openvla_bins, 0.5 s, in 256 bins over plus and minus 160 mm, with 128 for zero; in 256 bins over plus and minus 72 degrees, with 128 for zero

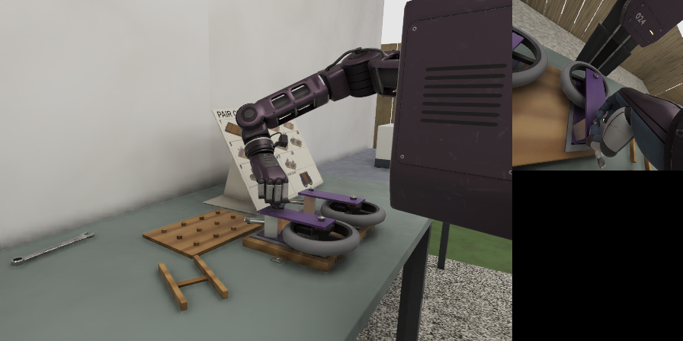R 40 80 744, -1 98 21, 40 20 -89, 4, tips 14 26 90, 15 48 92, 6 37 61, -8 34 54, -18 33 49. Base. Camera 307, 1 -98 -21

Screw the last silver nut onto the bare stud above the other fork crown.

127 128 130 127 222 149 0 128 130 128 129 125 127 128 128 125 128 128 126 128 128 126 128 128 128
